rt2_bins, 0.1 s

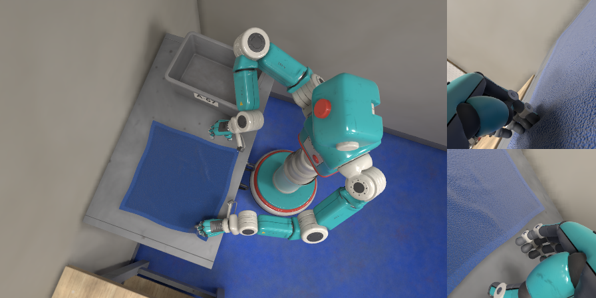R 325 -172 81, 4 6 -100, 82 -58 0, 41, tips 10 5 82, 13 56 83, 3 56 82, -8 57 80, -18 58 72. L 507 45 11, 59 -20 -78, -74 26 -62, 0, tips 9 -52 70, 13 -22 78, 3 -25 79, -8 -28 80, -18 -30 72. Camera 439 87 1033, -11 -23 -97, -90 44 0

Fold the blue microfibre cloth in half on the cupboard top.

0 128 128 128 128 128 128 91 128 128 128 128 128 128 128 128 128 128 128 128 128 128 128 125 134 129 128 128 127 255 128 128 128 128 128 128 128 128 128 128 128 128 128 128 128
